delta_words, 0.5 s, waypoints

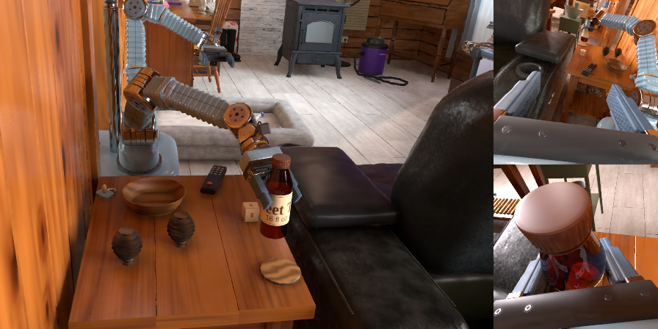R 112 485 927, 44 51 -74, -86 0 -51, 67. L -77 394 1843, 28 16 -95, -95 -4 -29, 94. Camera 645, 3 40 91, 100 -7 0

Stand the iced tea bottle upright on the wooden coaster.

R right 18 down 26 near 64 tipnear 1 cw 2 close 17 L right 0 tipaway 0
